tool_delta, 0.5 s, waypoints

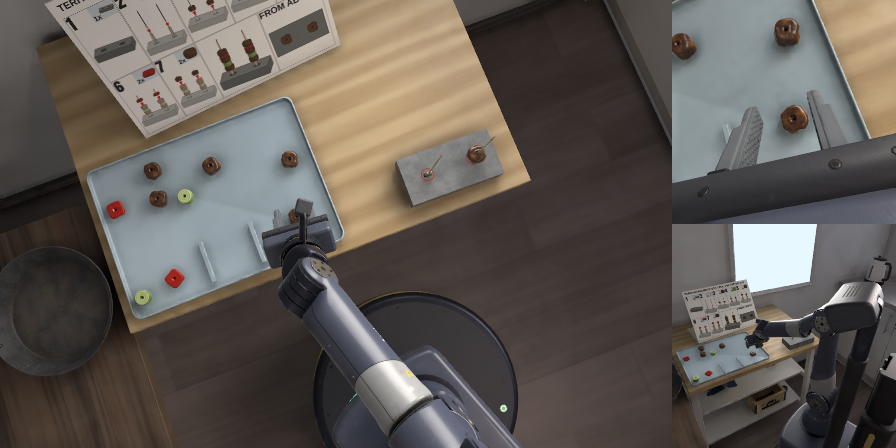R -87 973 135, -17 79 59, 96 0 28, 44. Base. Camera 1869, -1 99 12, 100 1 0

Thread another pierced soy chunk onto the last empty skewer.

R468500542500500500500 B500500500
